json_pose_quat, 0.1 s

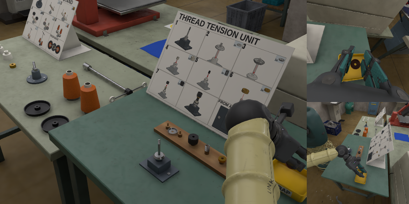R 897 -462 86, 72 -20 -67, -27 -96 -1, 29. Camera 251 -683 620, 56 63 -54, 75 -67 0
{"arm": {"position": [0.897, -0.462, 0.086], "rotation": [0.052, 0.903, -0.128, 0.406], "gripper": 0.029}}

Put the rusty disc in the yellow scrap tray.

{"arm": {"position": [0.898, -0.465, 0.076], "rotation": [0.054, 0.904, -0.129, 0.405], "gripper": 0.024}}
